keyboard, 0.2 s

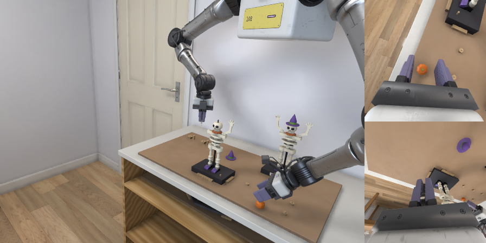R 112 350 1108, -1 100 0, 100 1 -10, 6. L 304 493 732, -62 70 35, 49 0 87, 47. Base. Camera 1366, 2 32 95, 100 -5 0

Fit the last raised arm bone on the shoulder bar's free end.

R> d1 r7 s14 q8 x6
